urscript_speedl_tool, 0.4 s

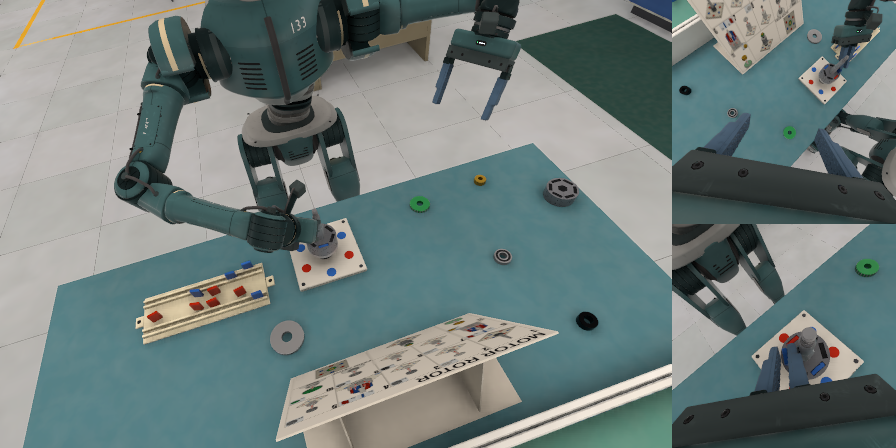R -141 653 503, 17 77 62, 97 -1 -25, 12. L 194 433 599, -32 86 -40, -77 0 64, 90. Base. Camera 1591, -9 79 61, 99 11 0

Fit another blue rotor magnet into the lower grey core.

speedl(in_tool([0.001, -0.001, -0.001, 0.00, 0.00, 0.00]), a=5) # right
rq_move(251) # right
speedl(in_tool([0.000, 0.000, 0.000, 0.00, 0.00, 0.00]), a=5) # left
rq_move(46) # left
set_base([0.000, 0.000, 0.000])
